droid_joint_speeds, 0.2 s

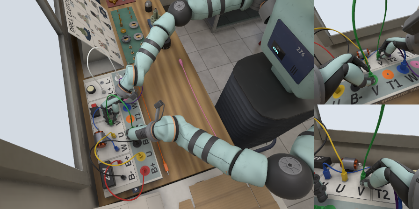R joints 89 33 -87 55 59 -23 105, 753 -37 49, 23 63 -74, 97 -25 8, 0, tips 10 31 105, 14 48 106, 6 38 53. L joints 97 42 -95 79 60 -37 117, 677 25 65, 10 -53 -84, -99 -14 -3, 11, tips 13 -22 105, 13 -56 106, 5 -36 63. Torso joints 182. Base. Camera 649 290 746, -11 -44 -89, -95 30 -3

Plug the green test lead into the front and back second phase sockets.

[0.00, 0.00, 0.00, 0.00, 0.00, 0.00, 0.00, 1.00, 0.005, 0.031, -0.030, 0.012, -0.030, -0.035, 0.000, 0.000, 0.000, 0.34, -0.12, -0.35, -0.27, 1.01, 0.20, -1.27, 0.86, 0.000, 0.000, 0.000, 0.000, 0.000, 0.000, 0.000, 0.000, -0.005, 0.000, 0.000, 0.000, 0.00]
